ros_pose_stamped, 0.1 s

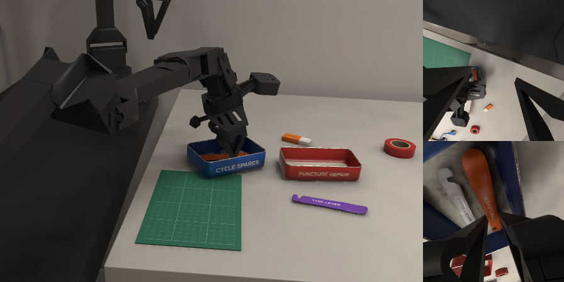R 383 98 20, 26 21 -94, -32 94 12, 17. L 227 150 240, -4 -4 -100, -3 100 -4, 66. Camera 333 -672 387, 1 91 -41, 100 1 4
right_pose: {position: {x: 0.3831, y: 0.0980, z: 0.0202}, orientation: {x: -0.151, y: 0.974, z: 0.085, w: 0.145}}
right_gripper: {position: 0.0169}
left_pose: {position: {x: 0.2270, y: 0.1495, z: 0.2398}, orientation: {x: 0.016, y: -0.999, z: 0.019, w: 0.021}}
left_gripper: {position: 0.0660}

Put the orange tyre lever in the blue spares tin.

right_pose: {position: {x: 0.3833, y: 0.0985, z: 0.0203}, orientation: {x: -0.152, y: 0.974, z: 0.086, w: 0.146}}
right_gripper: {position: 0.0319}
